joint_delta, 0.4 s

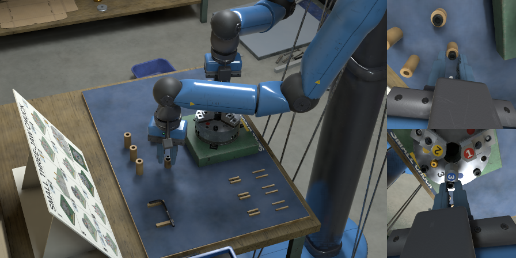R joints -36 -14 126 0 -112 -39, 288 -63 143, 0 1 -100, 97 -26 0, 11. L joints -23 13 80 0 -93 -96, 479 42 53, 0 0 -100, -87 50 0, 22. Torso joints 828. Base. Camera 892 1208 1250, -29 -69 -66, -93 35 4

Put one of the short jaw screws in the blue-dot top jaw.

R499502493499500501515 L500499501500499500478 B500500500
